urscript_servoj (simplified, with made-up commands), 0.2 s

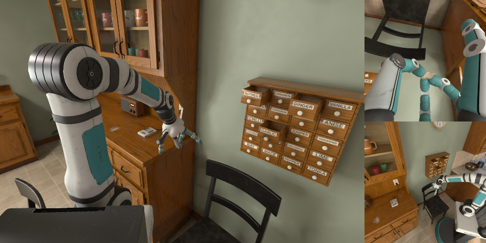R joints 23 -8 129 -12 37 -16, 467 -207 235, 31 -27 -91, 95 7 30, 8, tips 0 -13 133, 93 -30 143, 8 11 131, -6 7 133, -93 -30 143. Torso joints 727. Camera -329 -195 709, 91 -3 -42, -3 -100 0
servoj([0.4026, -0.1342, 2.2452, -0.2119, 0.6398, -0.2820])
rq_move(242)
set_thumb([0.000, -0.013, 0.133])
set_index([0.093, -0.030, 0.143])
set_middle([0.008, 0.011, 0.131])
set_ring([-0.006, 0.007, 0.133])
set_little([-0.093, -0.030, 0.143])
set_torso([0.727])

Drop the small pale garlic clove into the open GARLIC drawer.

servoj([0.5616, -0.1718, 2.2336, -0.1388, 0.6309, -0.3385])
rq_move(255)
set_thumb([0.000, -0.011, 0.131])
set_index([0.094, -0.030, 0.143])
set_middle([0.005, 0.007, 0.128])
set_ring([-0.005, 0.006, 0.131])
set_little([-0.094, -0.030, 0.143])
